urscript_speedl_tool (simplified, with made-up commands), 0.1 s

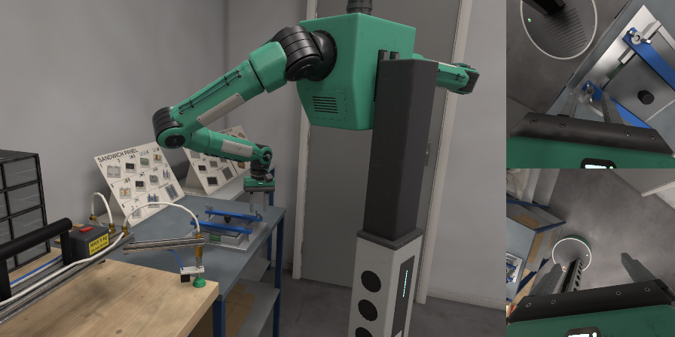R 517 89 1614, 0 100 -1, 93 0 36, 110. L 30 456 1245, 0 100 0, -99 0 -17, 40. Base. Camera 550, 1 24 97, 100 -2 0

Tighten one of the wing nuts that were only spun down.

right: speedl(in_tool([0.000, 0.000, 0.000, 0.00, 0.00, 0.00]), a=5)
right: rq_move(0)
left: speedl(in_tool([-0.049, 0.072, -0.060, 0.00, 0.00, -1.52]), a=5)
left: rq_move(162)
set_base([0.000, 0.000, 0.00])
